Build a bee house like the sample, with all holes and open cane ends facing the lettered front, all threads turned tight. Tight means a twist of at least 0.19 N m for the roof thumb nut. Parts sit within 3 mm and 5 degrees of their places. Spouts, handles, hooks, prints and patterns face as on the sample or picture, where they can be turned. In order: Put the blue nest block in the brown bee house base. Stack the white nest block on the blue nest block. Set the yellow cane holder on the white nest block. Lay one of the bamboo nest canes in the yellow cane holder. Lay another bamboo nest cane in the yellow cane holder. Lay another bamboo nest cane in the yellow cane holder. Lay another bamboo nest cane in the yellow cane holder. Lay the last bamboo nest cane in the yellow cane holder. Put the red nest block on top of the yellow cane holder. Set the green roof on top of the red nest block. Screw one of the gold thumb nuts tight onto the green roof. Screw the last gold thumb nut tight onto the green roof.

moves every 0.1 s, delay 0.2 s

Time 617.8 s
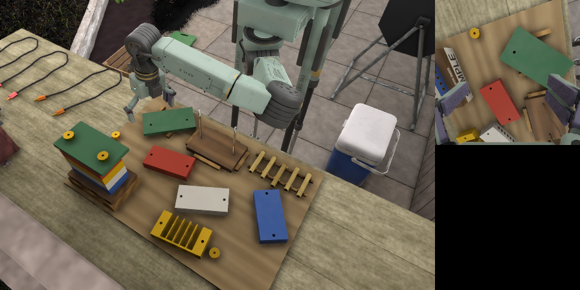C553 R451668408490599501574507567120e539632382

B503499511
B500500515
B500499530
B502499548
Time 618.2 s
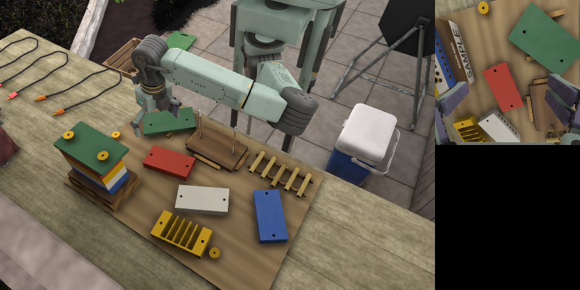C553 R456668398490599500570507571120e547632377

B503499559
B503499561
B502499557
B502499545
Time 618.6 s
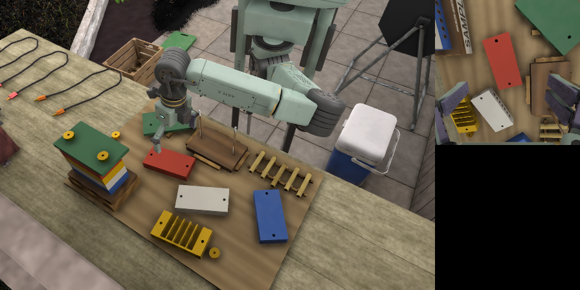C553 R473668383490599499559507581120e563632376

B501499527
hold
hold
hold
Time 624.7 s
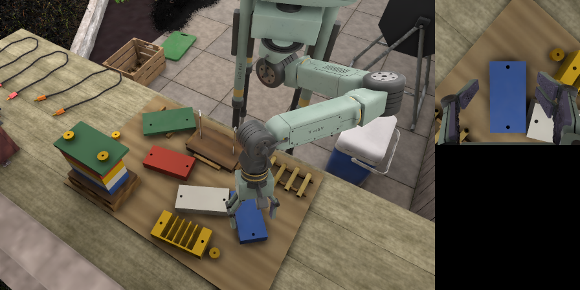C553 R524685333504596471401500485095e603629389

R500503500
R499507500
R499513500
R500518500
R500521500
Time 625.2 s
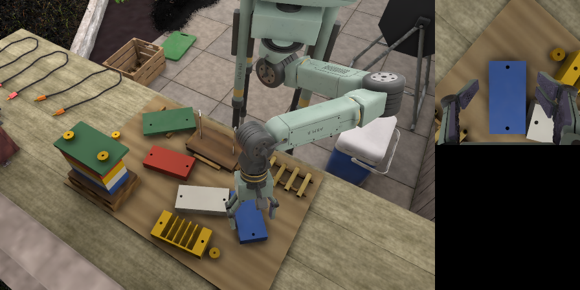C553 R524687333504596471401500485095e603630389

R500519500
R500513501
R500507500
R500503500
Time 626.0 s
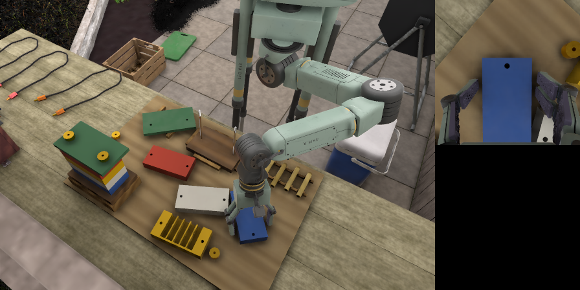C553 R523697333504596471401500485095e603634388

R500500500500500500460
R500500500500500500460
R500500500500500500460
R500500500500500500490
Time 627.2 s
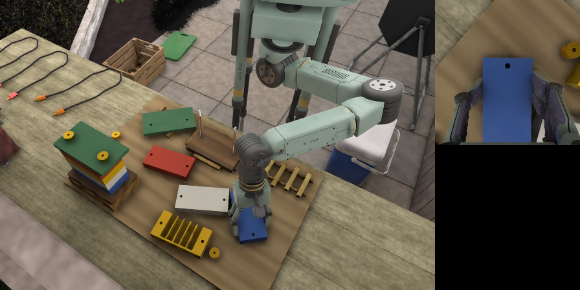C553 R524697333504596471401500484074e603634387

R501467507501494500500e499496501
R502459514501490500500e499498500
R501457521502487500500e497489503
R498458529502484500500
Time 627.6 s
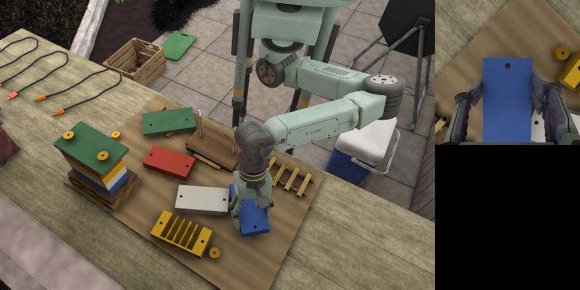C553 R524686335506596472402500479074e603631389

R494461535502482500500
R488466539501483500500
R483470541501484500500e484482499
R481475542501485500500e481490493
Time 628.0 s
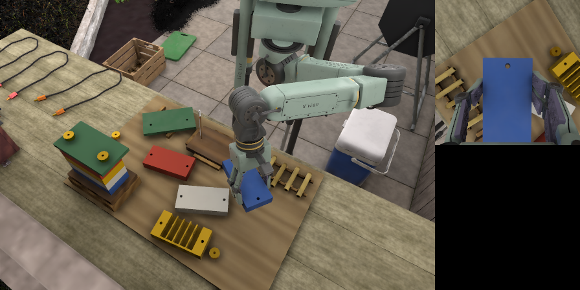C553 R523669348511596475410499457074e601624391

R480478544501485500500e480485496
R481482546500485499500e480480501
R482485549500484499500e478487496
R485490549500484499500e480488498
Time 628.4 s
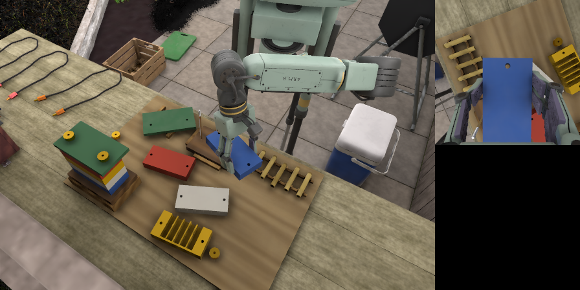C553 R515659366516596478421500438074e594617391

R487493548500484500500e481483503
R489496546500485499500e482486501
R491500539500487499500e483494495
R494503527501491500500e487499494
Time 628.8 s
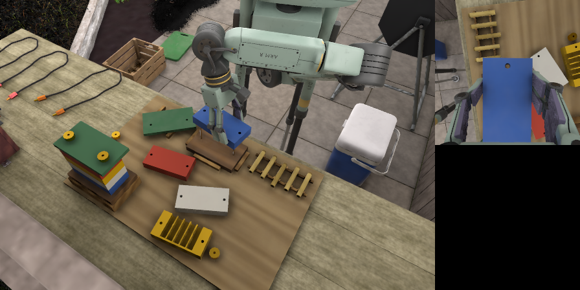C553 R509655386522596481437499422074e586610391

R497503515501495500500e493501496
R499501507e497502498
R499500502500499500500e498501499
hold
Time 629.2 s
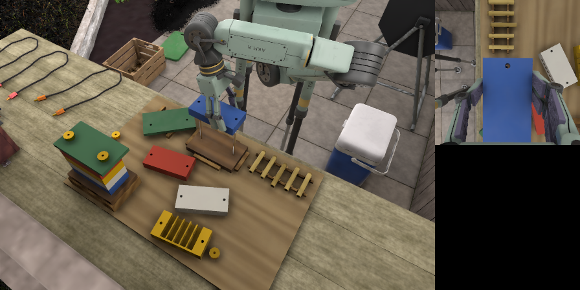C553 R507656396525596484446500416074e581608390

R500500500
hold
R500501500
R500502500
R500504500
R500506500
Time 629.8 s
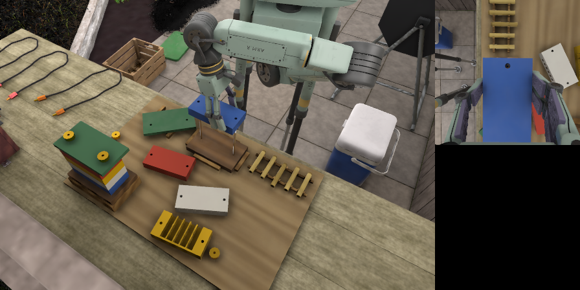C553 R507656396525596484447500415074e580608389

R500509500
R500511500
R500511500
R500511500
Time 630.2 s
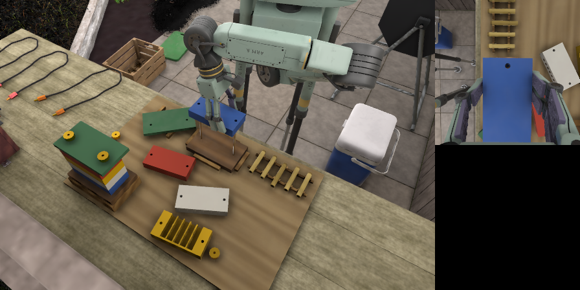C553 R507659396525595484447500415074e580609389

R500510500
R500509500
R500505500
R500503500
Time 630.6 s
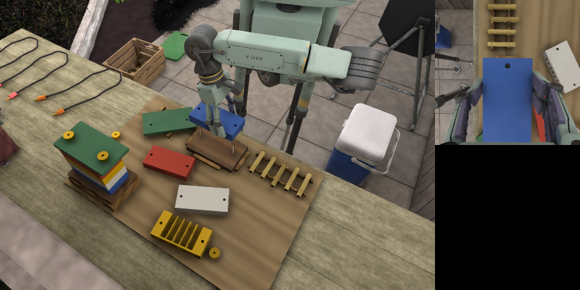C553 R507663396525595484447500415074e580610388

hold
hold
hold
R500503500
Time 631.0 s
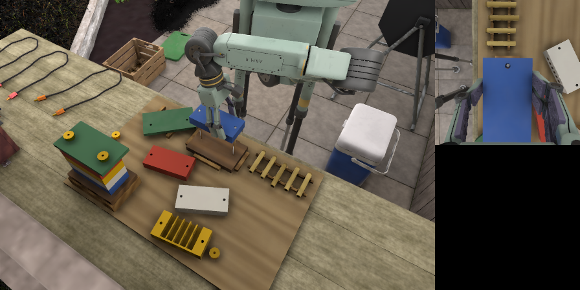C553 R507665396525595484447500415074e580610388

R500507500
R500515501e500507494
R500523501
R500530500
R500534500
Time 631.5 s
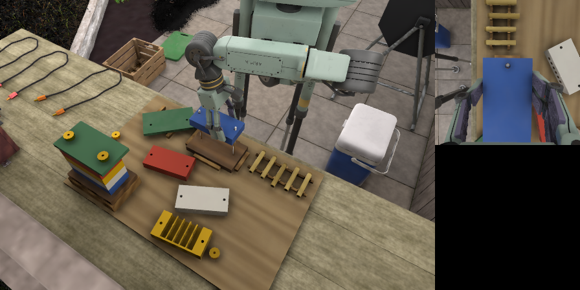C553 R507668396525596484447500415074e580612387

R500534500
R500532500e497513491
R500527500
R499519501
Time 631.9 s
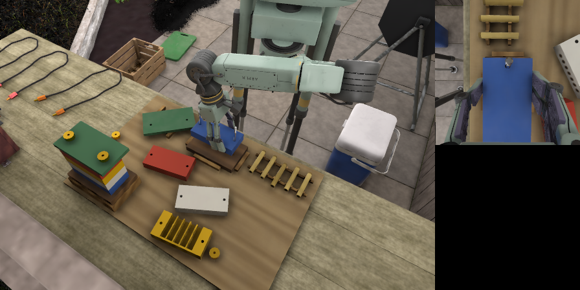C553 R507682396525595484447500415074e579615384

R500511501
R500505500
hold
hold
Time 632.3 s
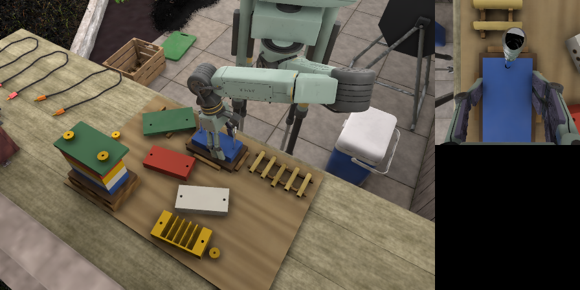C553 R507691396525595484447500415074e578619381

R500501500500500500516
hold
hold
hold
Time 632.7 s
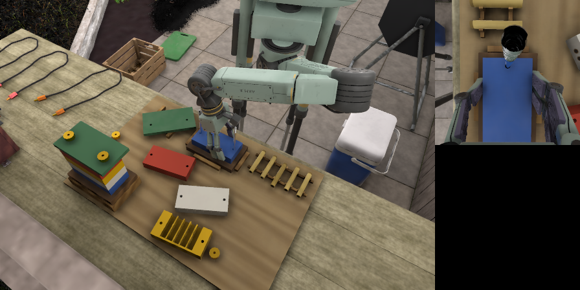C553 R507692396525596484447500415074e578619381

hold
hold
R500499500
R500494500
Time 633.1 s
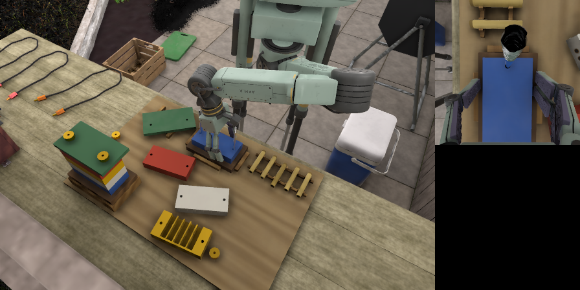C553 R507692396525596484447500415090e578619381

R500487500
R500475500
R500462500
R500451500e505486511
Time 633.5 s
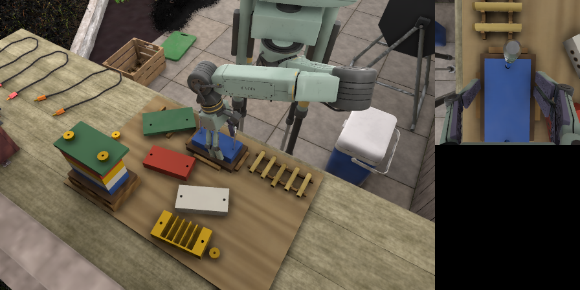C553 R507688396525596484447500415090e578618382

R500447499e503487510
R497449494e500487509
R495455488e496488507
R492467480e492493502
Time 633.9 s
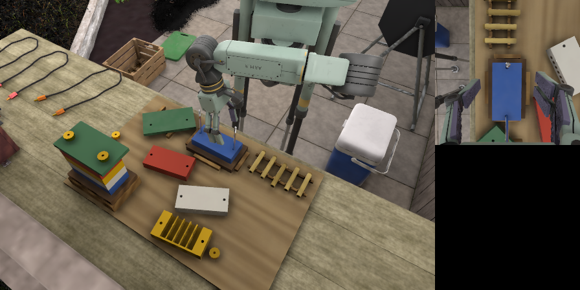C553 R507668396524596484447499415090e581612386

R489480475
R490491478
R493496485
R497499492
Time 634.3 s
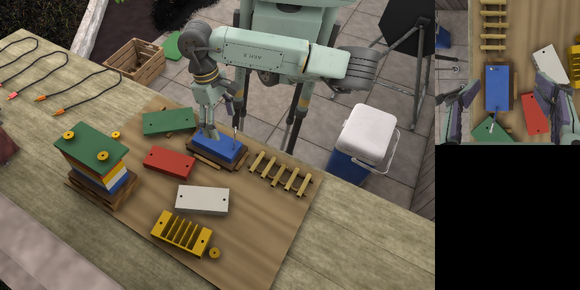C553 R503655387525596485447500415090e578609388

hold
hold
hold
R499500499501503501505
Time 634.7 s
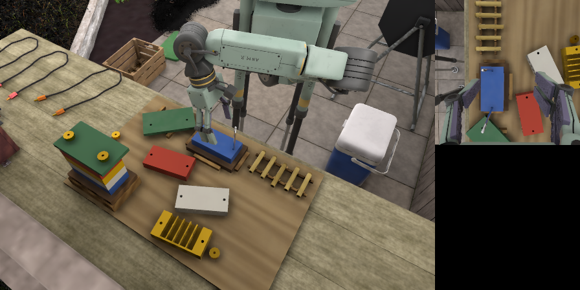C553 R502655384525596484447500415090e576609387

R499501497502508501500
R498504494505516502500
R496506491507524504500
R495507488508530505500e509534482
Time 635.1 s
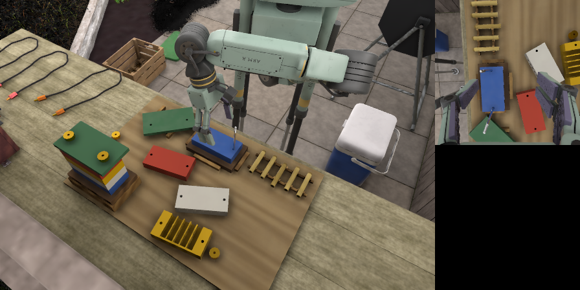C553 R502655384523596484440501420095e577610386

R496508486507534506500e510535484
R495509486506536506500e514525492
R495509486505537507500e515521496
R496508486503537507500e517516500
